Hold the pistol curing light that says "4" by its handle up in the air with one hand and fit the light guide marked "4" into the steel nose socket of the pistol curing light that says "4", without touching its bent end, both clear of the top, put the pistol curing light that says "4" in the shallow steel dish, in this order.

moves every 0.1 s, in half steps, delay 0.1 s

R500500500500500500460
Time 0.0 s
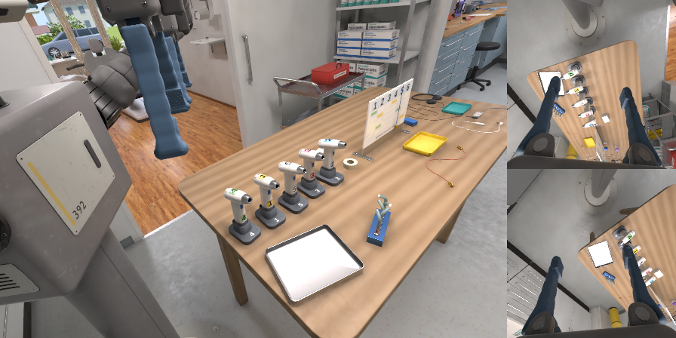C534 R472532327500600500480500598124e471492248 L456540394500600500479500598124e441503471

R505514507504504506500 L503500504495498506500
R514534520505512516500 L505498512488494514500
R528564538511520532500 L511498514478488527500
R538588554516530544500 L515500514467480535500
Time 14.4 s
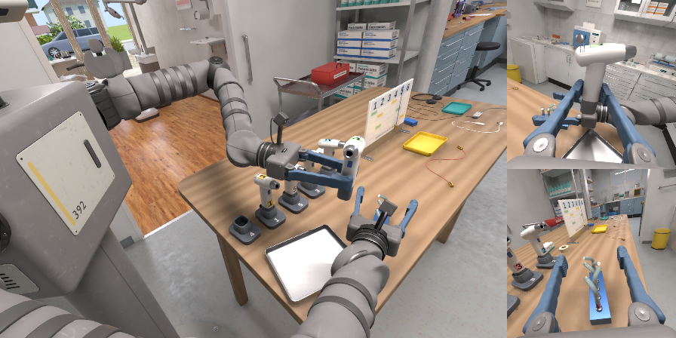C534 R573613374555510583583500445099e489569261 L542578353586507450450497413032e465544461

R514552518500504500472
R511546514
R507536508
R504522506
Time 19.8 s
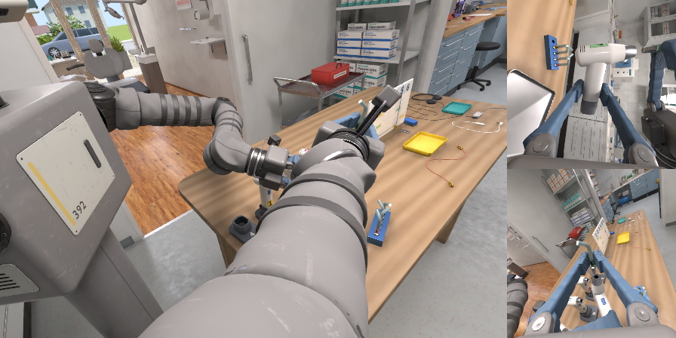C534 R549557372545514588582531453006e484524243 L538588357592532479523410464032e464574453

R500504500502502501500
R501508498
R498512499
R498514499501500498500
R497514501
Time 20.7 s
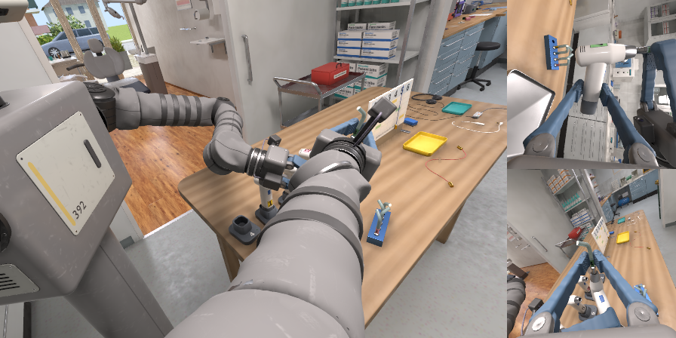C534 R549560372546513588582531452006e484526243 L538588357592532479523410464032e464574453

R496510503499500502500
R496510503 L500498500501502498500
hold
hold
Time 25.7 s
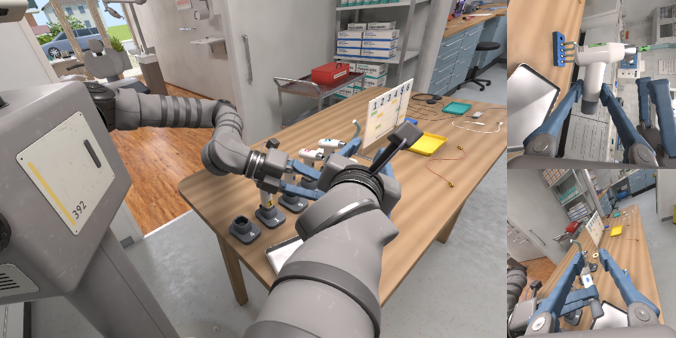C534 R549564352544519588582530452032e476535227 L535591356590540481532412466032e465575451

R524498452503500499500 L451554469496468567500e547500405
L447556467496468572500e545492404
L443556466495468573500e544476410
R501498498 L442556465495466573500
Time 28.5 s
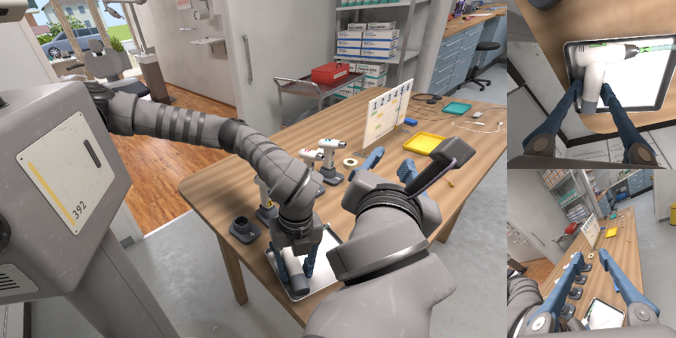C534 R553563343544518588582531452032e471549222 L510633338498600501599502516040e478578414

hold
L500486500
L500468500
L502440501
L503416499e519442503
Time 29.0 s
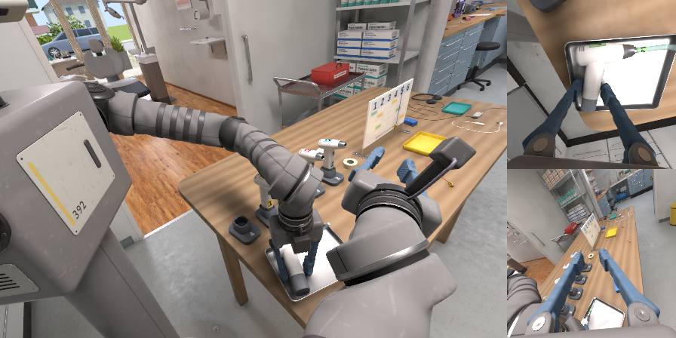C534 R553563343544518588582531452032e471549222 L510630338498600500599502516040e478576414

L503394499e524422501
L501382498e522410500
L500394500e518416500
L500420500
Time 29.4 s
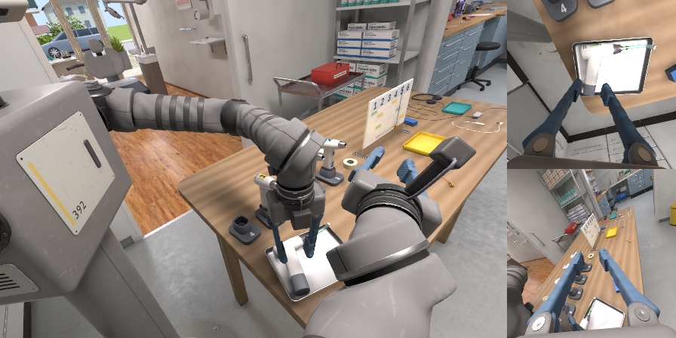C534 R553563343544518588582531452032e471549222 L510612338498600500599502516040e482564414

L500456500
L500480500
hold
hold
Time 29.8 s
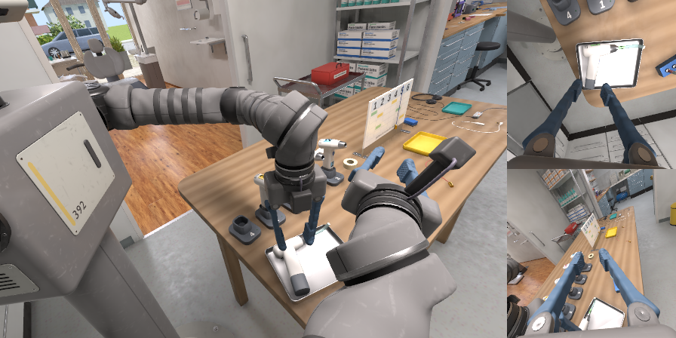C534 R553563343544518588582531452032e471549222 L510604338498600500599502516040e483556414

hold
hold
hold
hold
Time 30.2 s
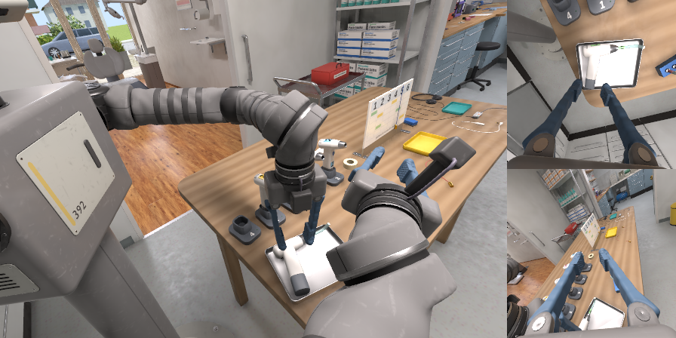C534 R553563343544518588582531452032e471549222 L510604338498600501599502516040e483556414

hold
hold
hold
hold
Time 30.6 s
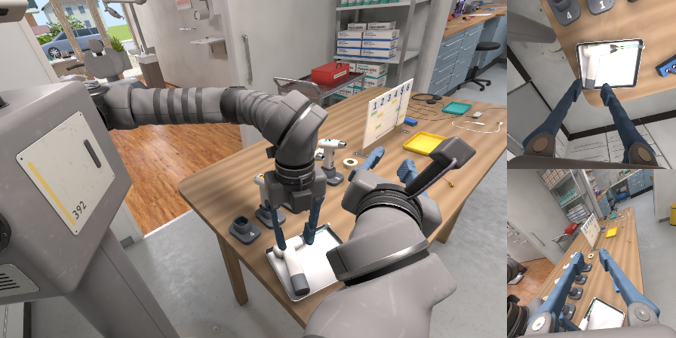C534 R553563343544518588582531452032e471549222 L510604338498600501599502516040e483556414

done
